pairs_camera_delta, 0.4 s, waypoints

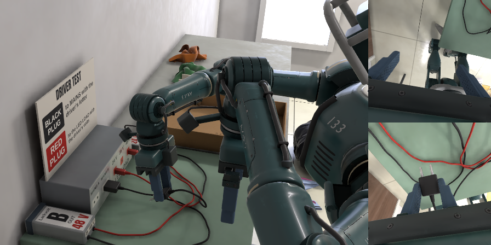R -49 159 997, 14 91 39, 39 -41 82, 33. L 82 118 724, -5 88 48, 22 -46 86, 110. Base. Camera 732, 5 -88 -48

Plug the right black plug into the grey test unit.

R: position x=-70 y=+23 z=+35 rotation rx=+8.4 ry=-17.1 rz=+17.8 grip=-32 | base forward=+0 left=+0 turn_left=+0.0
